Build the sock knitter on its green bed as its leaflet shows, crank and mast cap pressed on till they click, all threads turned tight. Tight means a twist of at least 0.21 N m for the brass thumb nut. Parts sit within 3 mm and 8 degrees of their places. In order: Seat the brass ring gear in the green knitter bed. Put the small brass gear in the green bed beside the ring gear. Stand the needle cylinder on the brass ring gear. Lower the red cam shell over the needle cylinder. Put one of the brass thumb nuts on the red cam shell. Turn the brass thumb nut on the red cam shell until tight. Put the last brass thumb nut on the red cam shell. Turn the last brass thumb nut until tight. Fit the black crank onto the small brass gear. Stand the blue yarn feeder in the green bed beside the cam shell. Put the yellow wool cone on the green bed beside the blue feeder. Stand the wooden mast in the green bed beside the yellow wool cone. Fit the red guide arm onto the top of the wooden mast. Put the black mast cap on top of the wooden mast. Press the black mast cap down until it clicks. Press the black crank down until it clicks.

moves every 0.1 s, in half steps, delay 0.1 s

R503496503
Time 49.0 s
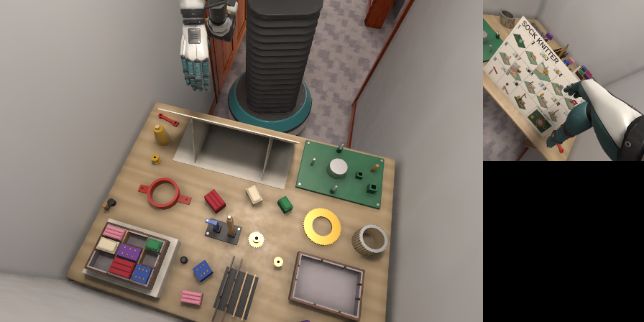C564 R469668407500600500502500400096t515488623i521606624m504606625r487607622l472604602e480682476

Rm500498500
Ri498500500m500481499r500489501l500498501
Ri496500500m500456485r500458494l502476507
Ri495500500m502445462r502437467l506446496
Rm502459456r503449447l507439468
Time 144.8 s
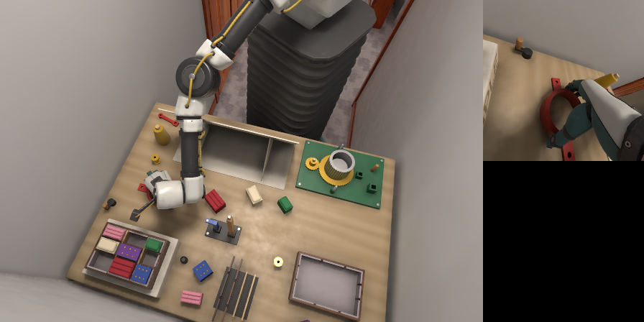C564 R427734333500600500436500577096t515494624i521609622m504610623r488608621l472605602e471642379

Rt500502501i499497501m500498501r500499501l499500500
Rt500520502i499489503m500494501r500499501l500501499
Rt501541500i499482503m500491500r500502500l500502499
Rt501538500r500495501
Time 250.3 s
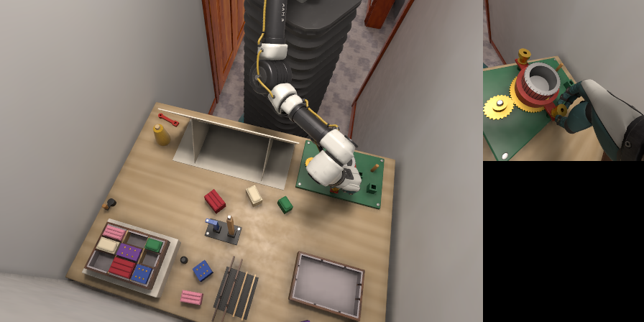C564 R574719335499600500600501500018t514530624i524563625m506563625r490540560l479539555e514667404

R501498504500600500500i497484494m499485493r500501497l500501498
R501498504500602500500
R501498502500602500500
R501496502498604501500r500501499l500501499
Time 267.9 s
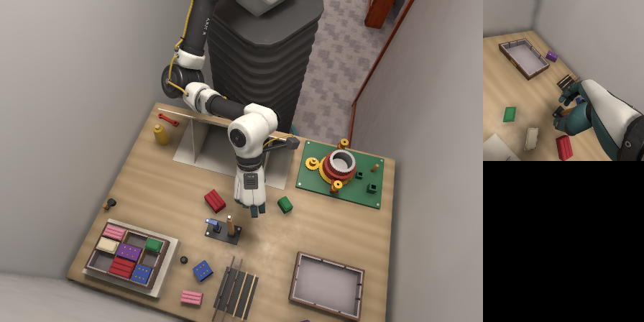C564 R507689313507599509500509400035t515522625i523572625m506572626r490540566l478539560e454663394

hold
hold
hold
E514501
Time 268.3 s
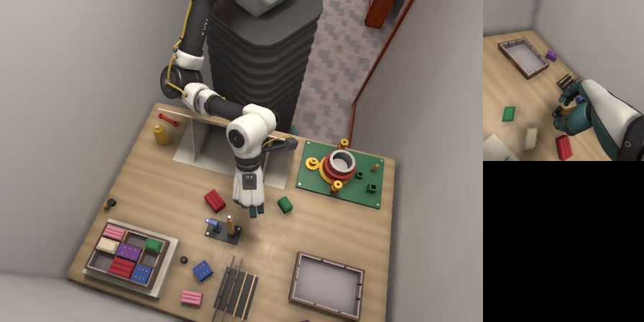C564 R506689313507599509500509400035t515522625i523572625m506572626r490540566l478539560e454663394

E541502
E575504
E603505
E614506
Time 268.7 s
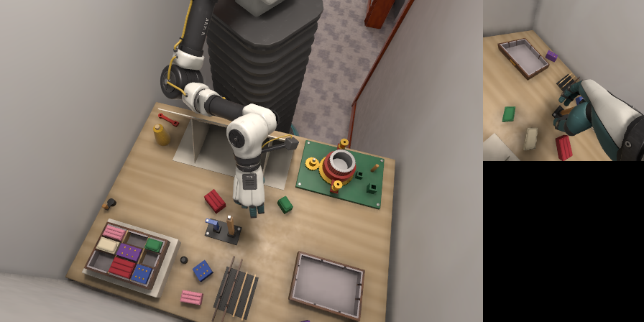C564 R506689313507599509500509400035t515522625i523572625m506572626r490540566l478539560e454663394

E605505
E577504
hold
hold
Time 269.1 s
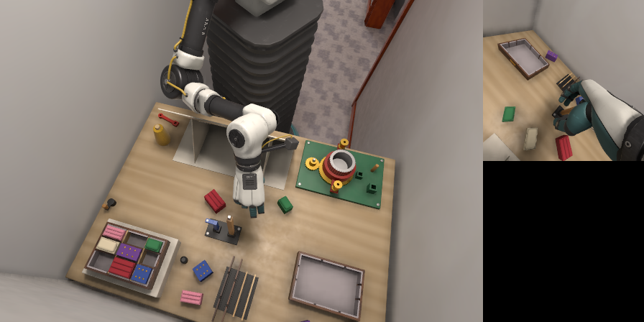C564 R506689313507599509500509400035t515522625i523572625m506572626r490540566l478539560e454663394

hold
hold
hold
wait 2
R494482492495500503500
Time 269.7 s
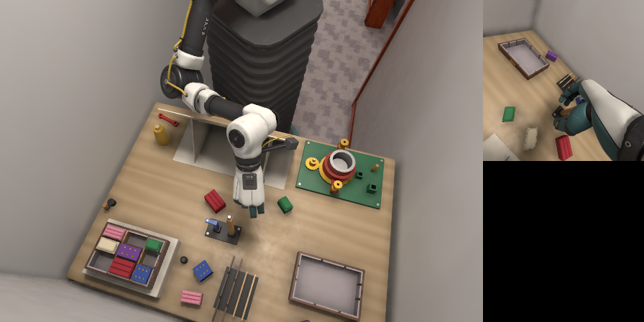C564 R506689313507599509500509400035t515522625i523572625m506572626r490540566l478539560e454663394

R482466481492500508500
R462448468486500513500
R446438458483502519500
R429438454484504525500
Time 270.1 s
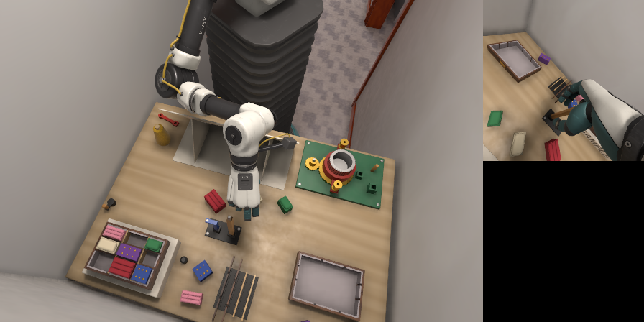C564 R500682308500600502500502400035t515522625i523572625m506572626r490540566l478539560e452660391

R418446457485508527500
R407460461489512528500
R401470466491514529500
R398482471495518530500
